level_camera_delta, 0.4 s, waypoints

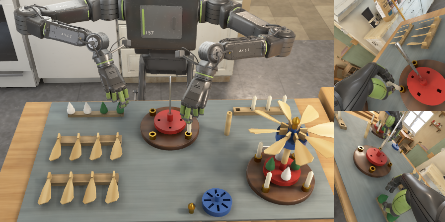R -167 930 1113, 1 100 0, 52 0 -85, 32, tips 14 23 124, 24 70 126, 6 70 125, -10 40 66, -21 39 60. L 78 886 978, 0 100 0, 47 1 88, 5, tips 15 -38 124, 24 -57 125, 6 -58 125, -10 -42 56, -22 -42 51. Base. Camera 1008, 0 66 75, 100 0 0

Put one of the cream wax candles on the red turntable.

R500500500500500500499t500499500m500500500r500500500l500500500 L499507504498500502495t501488496i499506498m500505498r500500500l501501500 B500500500
